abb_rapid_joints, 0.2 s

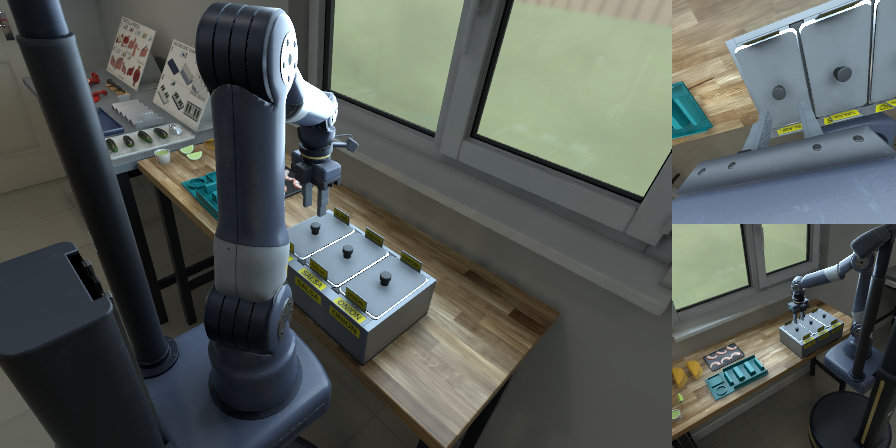R joints -33 14 100 -1 66 34, 355 191 1058, 0 -1 -100, 0 -100 1, 39. Torso joints 531. Base. Camera -154 -382 1565, 58 57 -59, 73 -68 6
MoveAbsJ [-33.2,13.7,100.5,-0.6,66.1,33.5], vmax, fine, tool0;
g_MoveTo 38.8;
Set_torso [530.7];
Set_base [0.0,0.0,0.0];

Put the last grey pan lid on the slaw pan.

MoveAbsJ [-33.2,6.3,100.8,-0.6,73.2,33.5], vmax, fine, tool0;
g_MoveTo 78.3;
Set_base [0.0,-0.2,0.0];
